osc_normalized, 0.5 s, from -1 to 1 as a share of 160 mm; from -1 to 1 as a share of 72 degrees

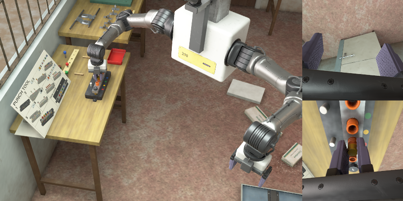R 273 -490 86, 0 0 -100, -63 78 0, 17. L 577 511 436, 0 0 -100, 0 100 0, 94. Base. Camera 1327 685 1428, -57 -44 -70, -62 78 2

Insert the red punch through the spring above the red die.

[-0.001, -0.002, 0.076, 0.000, 0.000, 0.000, 0.47, 0.000, 0.000, 0.000, 0.000, 0.000, 0.000, -1.00, 0.000, 0.000, 0.000]
